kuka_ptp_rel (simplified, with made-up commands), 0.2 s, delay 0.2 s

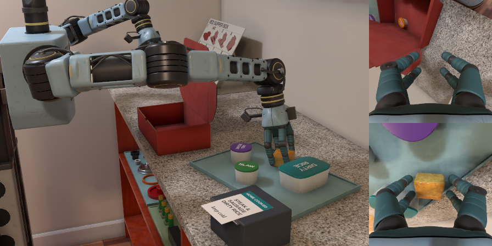R joints 98 30 -115 56 94 -76 -26, 634 -303 913, 12 -21 -97, 62 78 -9, 66, tips 18 -41 131, 19 41 131, -19 42 131, -19 -41 131. L joints 84 78 -64 122 109 -81 -19, 424 218 1065, 20 -43 -88, -37 80 -47, 40, tips 19 28 131, 19 -28 131, -19 -28 131, -19 28 131. Torso joints 673. Base. Camera 106 -1283 1389, 25 91 -33, 96 -27 -3

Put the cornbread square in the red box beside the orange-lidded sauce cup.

R: PTP_REL {A1 0.20, A2 -0.16, A3 -0.36, A4 -0.09, A5 0.34, A6 0.10, A7 -0.03}
R: GRIP(66.5)
